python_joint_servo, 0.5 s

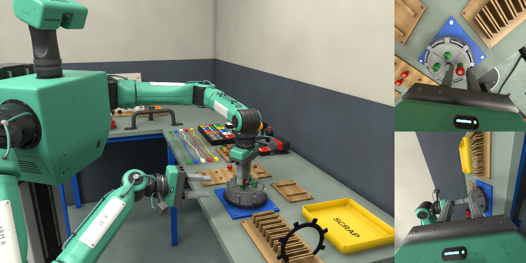R joints 33 31 -63 130 -15 -56 146, 535 4 147, 85 50 -16, -14 -8 -99, 40. L joints 85 35 -89 92 86 -89 33, 628 161 104, -1 1 -100, -41 -91 0, 31. Torso joints 641. Base. Camera 714 -750 585, -25 91 -33, 97 26 0
right.servo_j([0.580, 0.540, -1.094, 2.269, -0.262, -0.979, 2.557])
right.gripper.move(0.040)
left.servo_j([1.488, 0.604, -1.546, 1.608, 1.501, -1.558, 0.580])
left.gripper.move(0.031)
torso.move(0.641)
base.move(0.000, 0.000, 0.000)

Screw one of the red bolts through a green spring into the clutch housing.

right.servo_j([0.586, 0.540, -1.092, 2.273, -0.255, -0.985, 2.554])
left.servo_j([1.478, 0.607, -1.524, 1.615, 1.493, -1.571, 1.625])
torso.move(0.638)
